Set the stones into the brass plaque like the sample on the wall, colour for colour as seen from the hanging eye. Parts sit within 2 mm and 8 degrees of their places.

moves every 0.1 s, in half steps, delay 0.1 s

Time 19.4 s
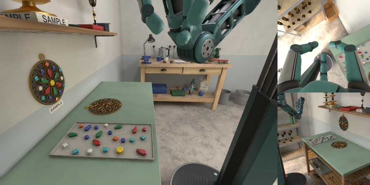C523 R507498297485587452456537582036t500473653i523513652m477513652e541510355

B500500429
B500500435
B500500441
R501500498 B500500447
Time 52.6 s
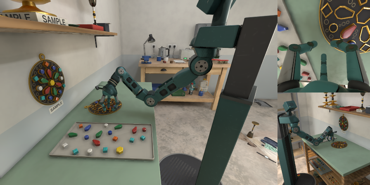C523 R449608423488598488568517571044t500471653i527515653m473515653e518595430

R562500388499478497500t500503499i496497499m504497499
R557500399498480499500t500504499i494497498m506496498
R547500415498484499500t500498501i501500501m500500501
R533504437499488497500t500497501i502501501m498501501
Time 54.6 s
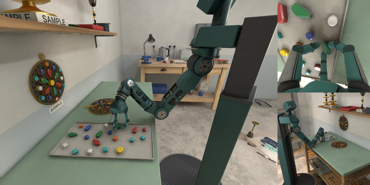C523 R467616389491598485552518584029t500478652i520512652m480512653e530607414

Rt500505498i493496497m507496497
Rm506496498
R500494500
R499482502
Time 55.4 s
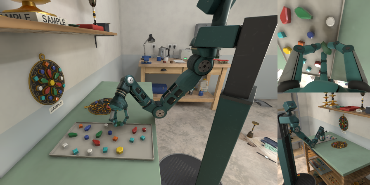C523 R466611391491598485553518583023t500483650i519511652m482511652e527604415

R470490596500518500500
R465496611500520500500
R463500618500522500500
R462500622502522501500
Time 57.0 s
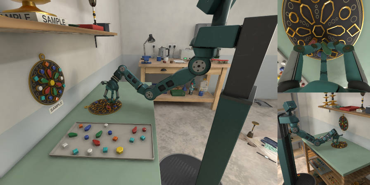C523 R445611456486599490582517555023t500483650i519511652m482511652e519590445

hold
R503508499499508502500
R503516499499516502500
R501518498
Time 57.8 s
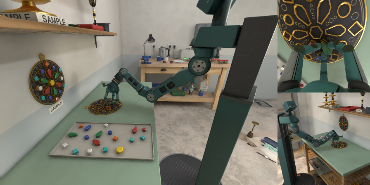C523 R445615456484598491585518549023t500483650i519511652m482510652e521593444

R500506500501500498500t500493502i502501500m497501500
Rt500490502i505503501m494504501
Rt500491501i506504501m493504500
Ri508504502
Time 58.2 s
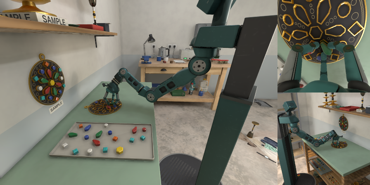C523 R445616456485598491586517549031t500475652i519511651m478512652e521593443

Ri509505502m497502500
Ri507504502
Ri501500500m497502501
hold
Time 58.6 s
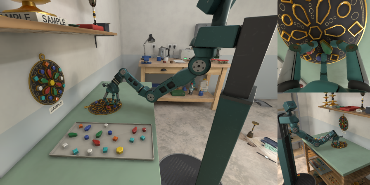C523 R446616456485599491586517549041t500472652i527515653m476514652e521593443

Ri498499500m497502502
hold
hold
hold
R501488496m497502501
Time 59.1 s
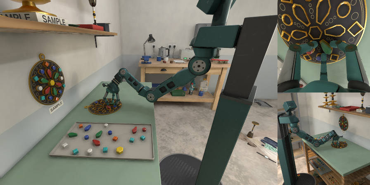C523 R446616456485599491585517549040t500472652i525514653m476514652e521593444

R500476494t500502500i498499500m500500501
R499468483500494500500t500503499i496498498m505497498
R501468466500484500500t500505498i493496497m509495496
R503476440500474500500t500501500i499500500m502499499
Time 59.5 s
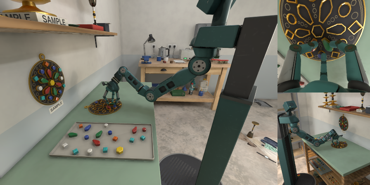C523 R446612454485599491585517550038t500473652i523513652m476514653e520592443

R504486417500464500500t500501500i499499500m502499500
R504492398500456500500t500503499i497498499m504498499
R504496387500450500500t500499501i502501501m498501501
R506500382498448499500
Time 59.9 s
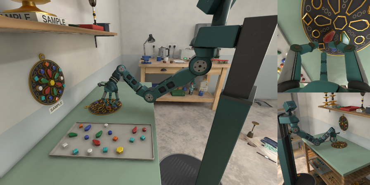C523 R446608438488599488569517570030t500476651i520512651m481511651e517591438

R506500382498450499500
R505498384498450499500
R504498387500450500500
R503498402500456500500
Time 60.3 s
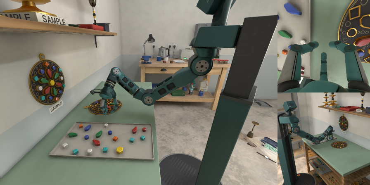C523 R448608412493598484538517591035t500474652i522513652m478513652e513590427

R504500417498464499500
R503502440497474501500
R502506461497484501500
R502508482500492500500
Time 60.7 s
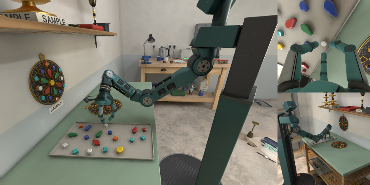C523 R449608394498598483512517598035t500474652i522513652m478513652e509587418

R499508496
R499506502
hold
hold
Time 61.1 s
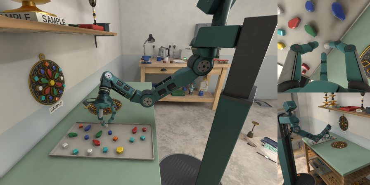C523 R449610392498598483508517598035t500474652i522513652m478513652e509587417

R500500500
R500502500
R499516497498508499500
R499528496498516499500
R501528498500512500500
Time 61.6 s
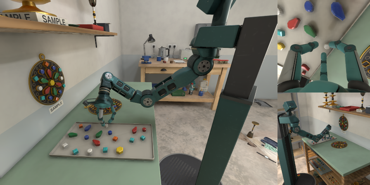C523 R449611391498598482510518598035t500474652i522513652m478513652e510588417

R500520500t500503500i498499500m502499500
R498512499t500505500i496498500m504498500
Rt500505500
R500500500t500505500i496498500m504498500
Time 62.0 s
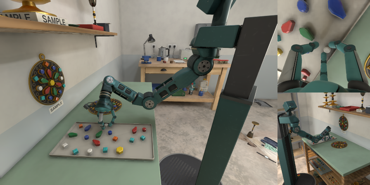C523 R448616391497598482516518597031t500476652i521512652m479512652e512591417

Rt500501500i499500500m501500500
Rt500504498i495497498m505497498
Rt500505498i493496497m507496497
R500498500t500505498
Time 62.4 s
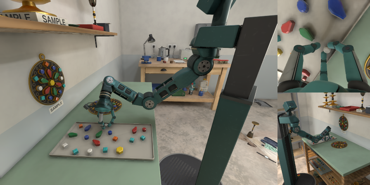C523 R448616391497598482516518597024t500481652i518511652m482510652e512591417

R499488502
R498474506500502500500
R495466522500508500500
R491468541500516500500
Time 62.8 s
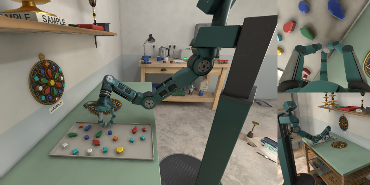C523 R448613392497598482516518597019t500485650i517510652m483510652e512590417

R486476569500526500500
R479484594500536500500
R473494613500542500500
R470500623500546500500
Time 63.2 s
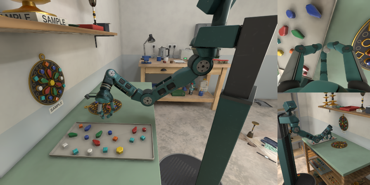C523 R445608405494598483534518592019t500485650i517510652m483510652e511588424

R471500625500546500500
R471500625500546500500
R469500625502548501500
R472500623502548501500
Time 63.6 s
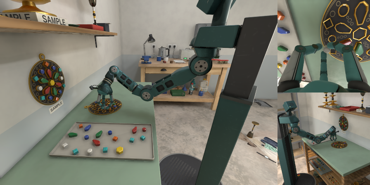C523 R438608432489598485563518576019t500485650i517510652m483510652e511585436

R472500623502546501500
R470500621502546501500
R472500609502542501500
R477502594502536501500
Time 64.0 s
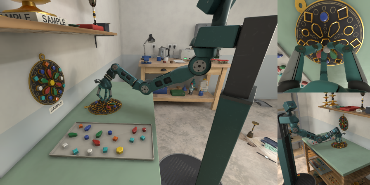C523 R432608459485598490585518550019t500485650i517510652m483510652e511579447

R484504568501526503500
R487508544501516503500
R493512521502508501500
R498512506
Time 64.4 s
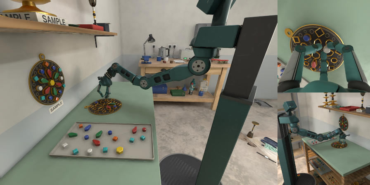C523 R428609475483598494593518531019t500485650i517510652m483510652e510572453

R499510497
R499506497
hold
hold
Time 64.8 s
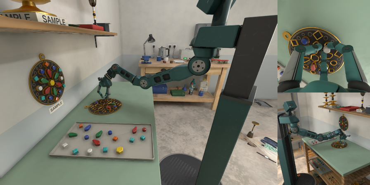C523 R428611476483598495594518530019t500485650i517510652m483510652e510572453

hold
R502506501
R502514501
R502518501
R502516501
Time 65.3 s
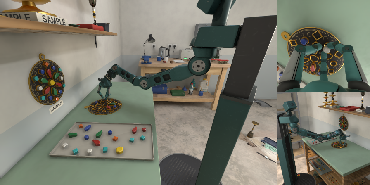C523 R428613476483598495594518530019t500485650i517510652m483510652e511573453

R500514500
R500510500
Rt500497501i497498499m503498499
Rt500492502i502501500m498501500
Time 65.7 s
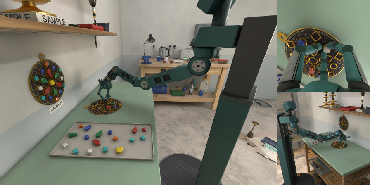C523 R428615476483598495594518530019t500485650i517510652m483510652e511574452

Rt500490502i505503501m495503501
Rt500492502m494503501
Ri506503501m495503500
Rt500498500m498501500
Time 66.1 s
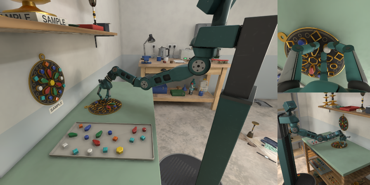C523 R428616476483598495594518530030t500476652i519511652m480512653e511574452

Ri501501500
hold
hold
R501486498
R501472492500498500500
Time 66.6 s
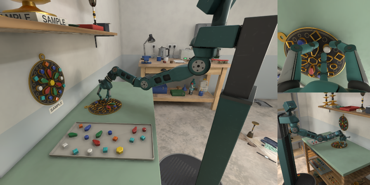C523 R428616476483598495594518530036t500474652i523513652m477513652e511574452

R503468473501494498500
R508472452501492498500
R511480423501486496500
R513486397504482495500
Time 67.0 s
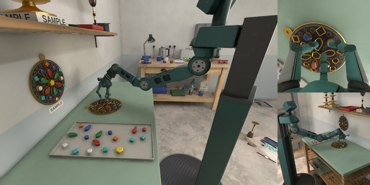C523 R429610470484599494593517534036t500474652i523513652m478513652e511575450

R516494381504478495500
R517498373504476495500
R518500371503476492500
R518500371503476492500
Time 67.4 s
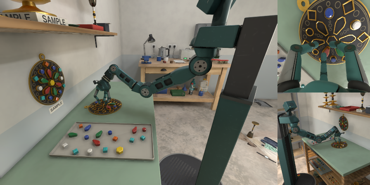C523 R432608446488599495587513548036t500474652i523513652m478513652e510583438

R518500371504476495500
R518500371504476495500
R519500372502476494500
R518498371502476494500
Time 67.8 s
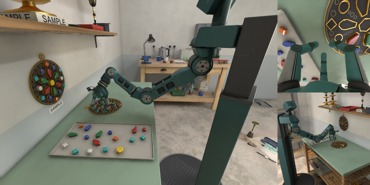C523 R436608418493600497577508563036t500474652i523513652m478513652e510587424

R517500373504476493500
R516500375504476495500
R517500386502478494500
R513500403501482496500
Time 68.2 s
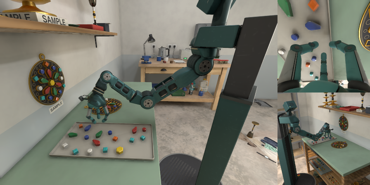C523 R440608391497600499565503576035t500474652i523513652m478513652e509586409

R509502429501486496500
R507506454501490498500
R503508478
R502510494
